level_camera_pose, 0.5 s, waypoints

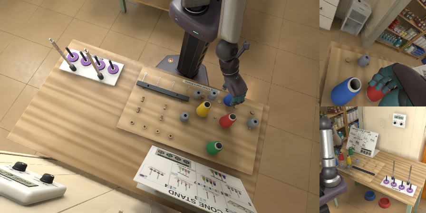R 330 732 327, 0 100 1, 66 0 -75, 51, tips 15 14 124, 21 80 125, 4 80 125, -12 80 122, -27 83 110. Base. Camera 871, 2 94 34, 100 -2 0
R583683332500600501566500425051t500500500i500500500m500500500r500500500l500500500 B500500500

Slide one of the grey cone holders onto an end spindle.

R614691307500600500566500425051i500501500
